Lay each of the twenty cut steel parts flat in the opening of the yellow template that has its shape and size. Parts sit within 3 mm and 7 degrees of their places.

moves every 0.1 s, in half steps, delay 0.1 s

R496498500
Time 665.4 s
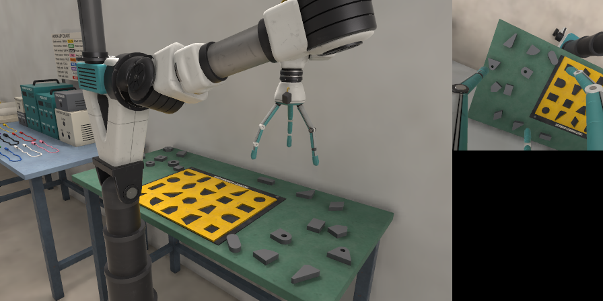C518 R545570466500600500430500571175t500404700i583548700m417548700e542486378

hold
R496500500e501504494
Re504494496
Re504486496
Re504478498
Re506474497
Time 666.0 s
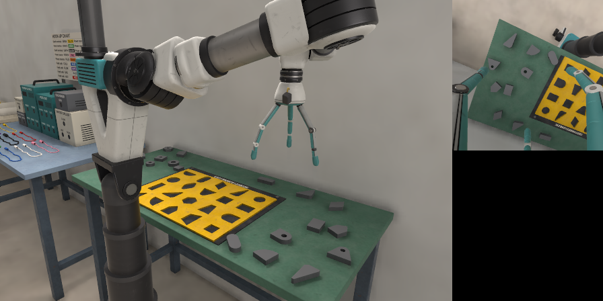C518 R545571466500600500430500571175t500404700i583548700m417548700e542483379

Re506472499
Re506472499
R496498500e506476499
R498496500e506480497
Re504490496
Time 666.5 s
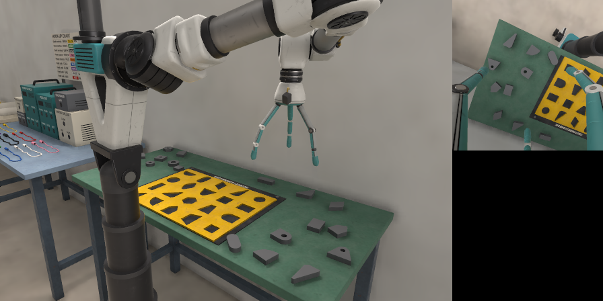C518 R545571465500600500430500571175t500404700i583548700m417548700e544475380

hold
hold
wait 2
R498496500
R506498497
R517500490502498498500e492514481
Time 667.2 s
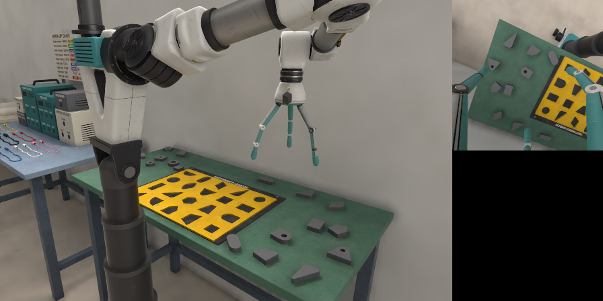C518 R546571465500600500430500571175t500404700i583548700m417548700e544474380

R530504483e489518471
R544508475504498496500e484522465
R553514468504496496500e484532461
R562518461504494496500e481538456
R570526454504492496500e481546456
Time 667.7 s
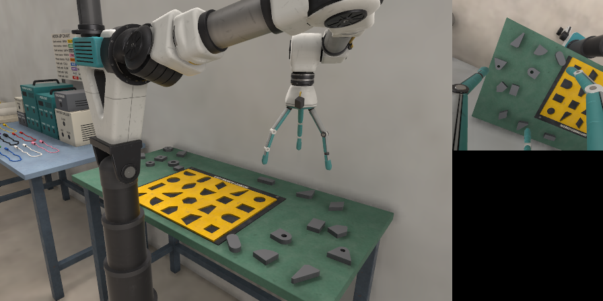C518 R556573460502600502428500569175t500404700i583548700m417548700e541478374

R571534450502490496500e481550454
R571542446502488496500e481558456
R568552444502484496500e481562458
R565560447502480498500e484572461
R559570451502478498500e489574473
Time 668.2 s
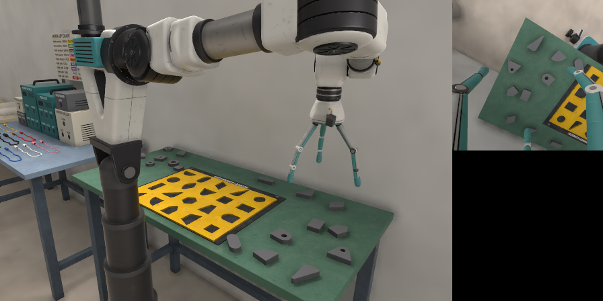C518 R572584448503600505421499561175t500404700i583548700m417548700e538489365

R552576458500474498500e494576483
R543582467498472498500e499572490
R536584476498468500500
R530586483496466500500
R525582489496464500500e512562515
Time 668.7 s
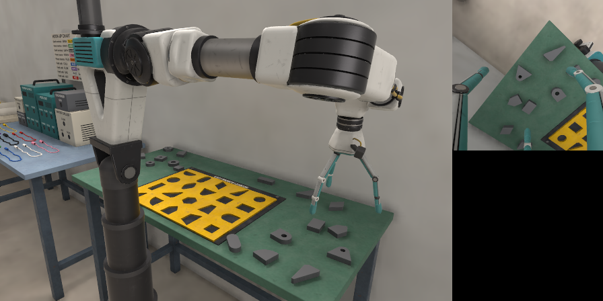C518 R581600443501600505410499544175t500404700i583548700m417548700e538505363

R520578498496464500500e514552521
R517570504496464498500
R513564507496466498500
R511554509494470499500e515534525
R509542509496474498500e515530527
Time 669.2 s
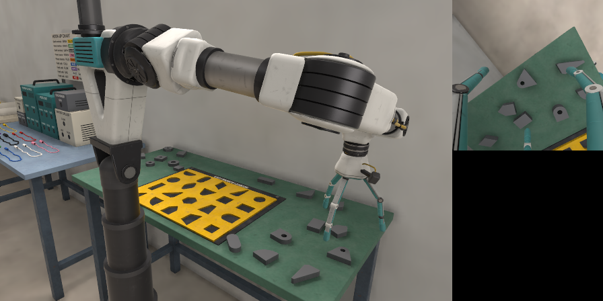C518 R585616443500600502402499520175t500404700i583548700m417548700e540515368

R507532509496478498500e512520521
R503522508498484498500e510514517
R502514504498490498500
hold
hold
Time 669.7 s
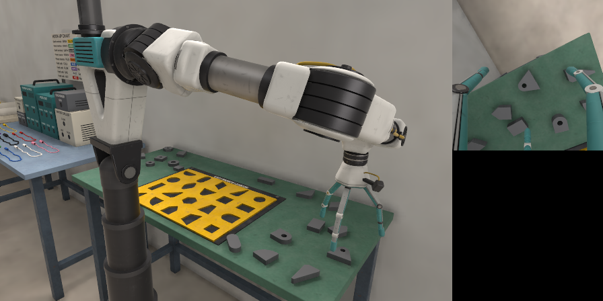C518 R586620444500600500401500510175t500404700i583548700m417548700e542518371

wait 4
R494496501
R492494501
hold
hold
R496496500
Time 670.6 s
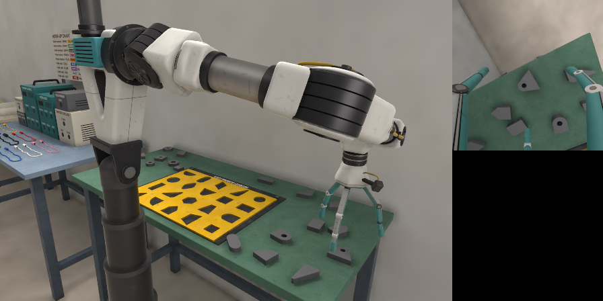C518 R586620444500600500401500510175t500404700i583548700m417548700e542518371

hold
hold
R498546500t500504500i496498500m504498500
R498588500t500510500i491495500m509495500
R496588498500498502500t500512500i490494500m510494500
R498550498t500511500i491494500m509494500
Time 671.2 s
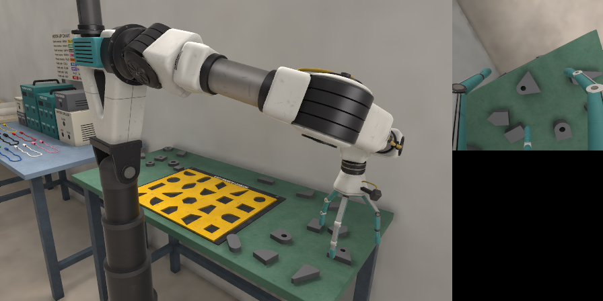C518 R586631444499600500400499510156t500416700i573542700m427542700e543523374

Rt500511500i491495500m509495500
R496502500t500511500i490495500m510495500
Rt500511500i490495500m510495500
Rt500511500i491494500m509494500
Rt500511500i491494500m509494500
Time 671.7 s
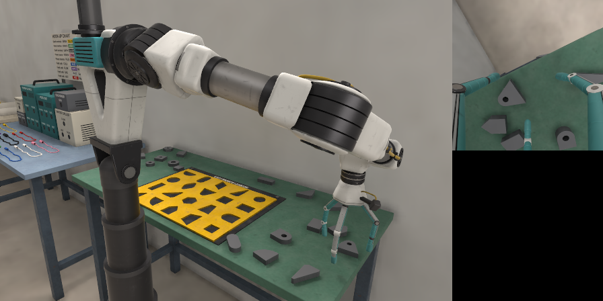C518 R586633444499600500400499509120t500434700i558533700m442533700e543524374

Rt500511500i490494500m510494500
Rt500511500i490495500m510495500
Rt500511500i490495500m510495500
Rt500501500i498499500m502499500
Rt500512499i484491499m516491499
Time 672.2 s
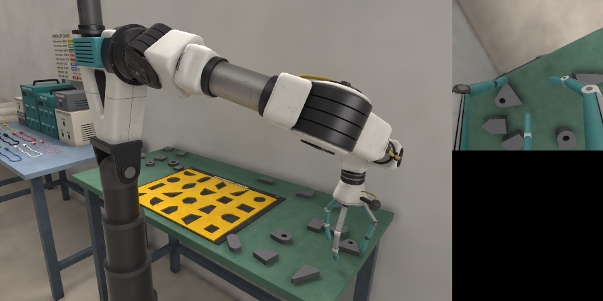C518 R586633444499600500400499509093t500447700i546527700m454527700e543524374

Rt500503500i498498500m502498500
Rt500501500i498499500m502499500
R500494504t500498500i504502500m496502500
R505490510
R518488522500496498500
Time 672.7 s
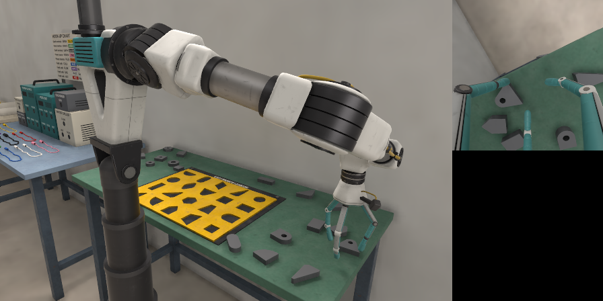C518 R586632444499600500400499509083t500452699i541524700m459524700e543524374

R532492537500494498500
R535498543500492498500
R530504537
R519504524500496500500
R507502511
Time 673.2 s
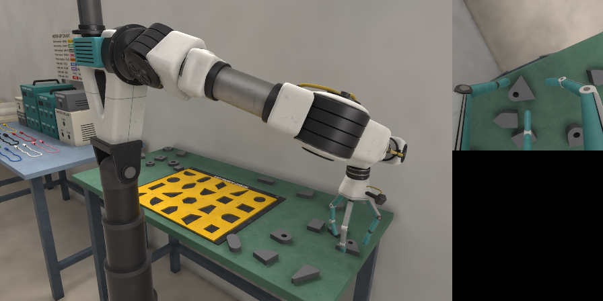C518 R593633451500600500400500505083t500452699i541524699m459524699e545529381

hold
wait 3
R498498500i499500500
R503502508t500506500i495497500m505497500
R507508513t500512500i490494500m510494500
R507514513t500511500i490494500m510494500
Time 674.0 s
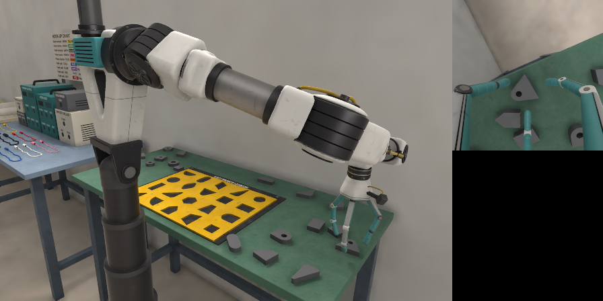C518 R593633452500600500400500505076t500456699i539522699m461522699e546531383

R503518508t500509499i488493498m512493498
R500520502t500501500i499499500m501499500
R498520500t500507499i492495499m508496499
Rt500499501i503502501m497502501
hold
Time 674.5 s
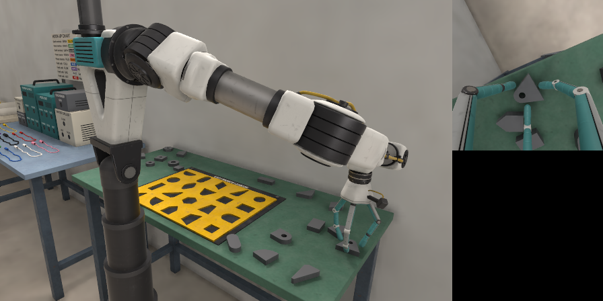C518 R595637453499600500400499505048t500469699i526515699m474515699e546533385

hold
hold
hold
Rt500503500i498499500m502499500
Rt500506500i493496500m507496500
Ri491495500m509495500
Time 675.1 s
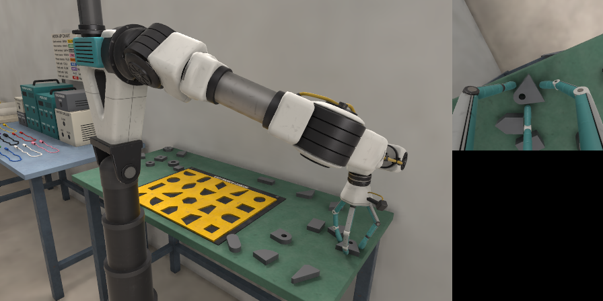C518 R595638454500600500400500505051t500468700i528516699m472516699e546533385

Rt500506500i496498500m504498500
Rt500501500
Rt500514496i483490495m516491495
Rt500526491i468481487m532481487
Rt500531488i461477482m538478483
R496494500t500528490i464479484m535479484
R496482500t500526491i465479485m534479485
